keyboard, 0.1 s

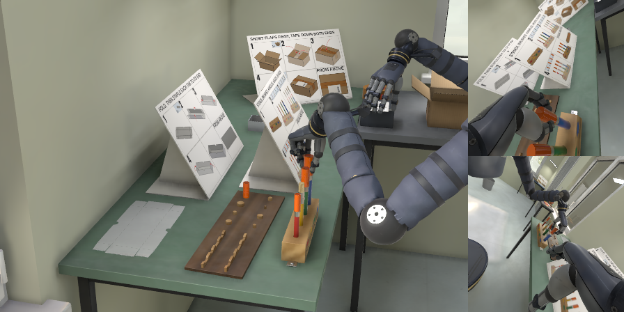R 445 595 1800, -13 98 -16, -58 -21 -79, 96, tips 15 -12 123, 21 106 124, 4 106 125, -13 107 122, -28 104 102. L 193 660 1529, -3 100 3, 43 4 -90, 16, tips 15 -31 124, 24 -62 124, 6 -63 124, -11 -43 56, -22 -42 51. Base. Camera 1618, 0 38 92, 100 0 0

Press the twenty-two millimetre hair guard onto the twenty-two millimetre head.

L> r6 x15 thumb 0 -1 0
